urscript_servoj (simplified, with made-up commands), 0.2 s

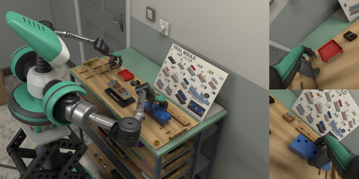R joints 87 70 -87 116 54 -62 52, 526 -262 60, 0 -4 -100, 100 4 -1, 52, tips 17 14 124, 20 81 126, 4 81 125, -13 80 121, -28 77 109. L joints 113 53 -117 101 64 -51 60, 590 220 68, 0 0 -100, -100 1 0, 38, tips 15 -20 125, 24 -73 125, 6 -73 125, -10 -40 66, -22 -39 59. Torso joints 239. Base. Camera -306 -1141 1121, 49 63 -61, 79 -61 0
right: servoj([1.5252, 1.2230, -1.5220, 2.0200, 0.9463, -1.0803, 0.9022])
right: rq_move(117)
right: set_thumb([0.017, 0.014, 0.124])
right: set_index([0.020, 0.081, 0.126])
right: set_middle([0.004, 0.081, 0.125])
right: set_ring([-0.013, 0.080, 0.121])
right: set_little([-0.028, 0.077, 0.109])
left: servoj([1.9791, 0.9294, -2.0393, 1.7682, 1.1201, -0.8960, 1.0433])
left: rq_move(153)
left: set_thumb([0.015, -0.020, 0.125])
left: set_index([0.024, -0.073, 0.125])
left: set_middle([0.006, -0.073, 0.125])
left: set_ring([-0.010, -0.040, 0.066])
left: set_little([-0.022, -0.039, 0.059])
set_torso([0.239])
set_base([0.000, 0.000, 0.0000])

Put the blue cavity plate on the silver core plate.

right: servoj([1.5902, 1.1745, -1.4748, 2.0774, 0.9948, -1.2073, 0.9543])
right: rq_move(156)
right: set_thumb([0.017, 0.045, 0.116])
right: set_index([0.020, 0.061, 0.123])
right: set_middle([0.004, 0.071, 0.123])
right: set_ring([-0.013, 0.077, 0.121])
right: set_little([-0.028, 0.076, 0.109])
left: servoj([1.9778, 0.9304, -2.0401, 1.7685, 1.1188, -0.8945, 1.0439])
left: rq_move(154)
left: set_little([-0.021, -0.039, 0.058])
set_base([0.000, 0.000, 0.0001])
